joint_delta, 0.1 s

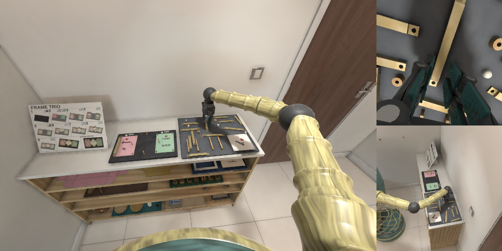R joints 86 36 81 68 91 79 -144, 927 -272 56, 0 0 -100, -6 -100 0, 25. Torso joints 718. Base. Head -9 40. Camera 134 -14 725, 75 -11 -65, -15 -99 0

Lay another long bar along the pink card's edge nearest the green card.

R498499499498500498499500 B500500500 E500500
